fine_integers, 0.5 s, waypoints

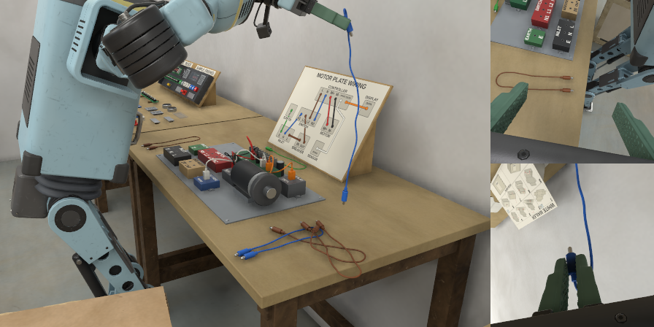R 383 -553 465, 69 -59 -43, 63 77 -5, 11. L 212 380 251, 0 -70 -71, -100 -1 1, 99. Base. Camera -190 -1262 518, 43 83 -35, 89 -46 0
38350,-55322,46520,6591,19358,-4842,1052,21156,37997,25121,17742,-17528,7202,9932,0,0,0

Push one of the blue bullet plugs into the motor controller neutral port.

38347,-55322,46525,6592,19356,-4841,0,21155,37998,25120,17742,-17529,7202,9932,2,-1,0
